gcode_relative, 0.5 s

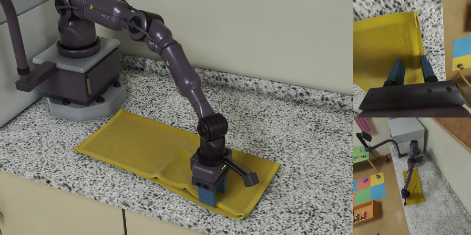R 508 -275 26, 3 0 -100, -16 -99 -1, 40. Camera 736 -1014 750, -33 76 -56, 92 39 -1

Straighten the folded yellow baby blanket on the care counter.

G91 G1 X-1.4 Y5.8 Z38.9 A-0.2 B0.4 C-0.1 S39.8
